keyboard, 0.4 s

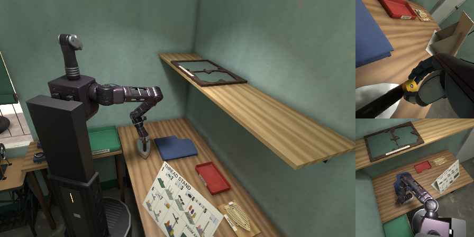R -173 908 1158, 0 100 0, 67 0 -75, 20, tips 12 22 105, 20 56 105, 6 55 106, -8 36 47, -18 35 42. Base. Camera 1048, 4 51 86, 100 -8 0

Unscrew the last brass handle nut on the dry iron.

> e34 z12 thumb 1 -6 0 index 0 5 0 middle -1 7 -1 ring 0 -1 3 little 0 -1 4
